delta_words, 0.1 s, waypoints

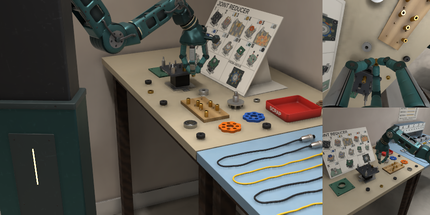R 98 529 1636, 0 100 -1, -93 0 -36, 9, tips 0 -12 152, 10 6 153, -12 7 153. Base. Camera 1477, -1 38 93, 100 3 0

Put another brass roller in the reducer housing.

R left 6 up 36 away 80 ccw 10 close 9t500502499i496497498m504497498 B500500500
